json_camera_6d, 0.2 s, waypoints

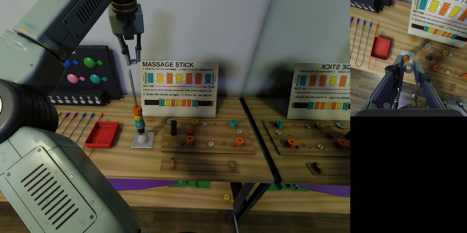R -139 -198 546, -8 51 85, 97 -14 18, 20. Base. Head 11 42. Camera 624, 0 -75 -67
{"arm": {"position": [-0.139, -0.198, 0.546], "rotation": [-0.210, -0.846, 0.490, 0.974, -0.140, 0.175], "gripper": 0.020}, "base": [0.000, 0.000, 0.000], "head": [0.201, 0.728]}

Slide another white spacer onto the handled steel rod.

{"arm": {"position": [-0.156, -0.198, 0.541], "rotation": [-0.198, -0.848, 0.492, 0.977, -0.129, 0.171], "gripper": 0.014}, "base": [0.000, 0.000, 0.000], "head": [0.199, 0.728]}
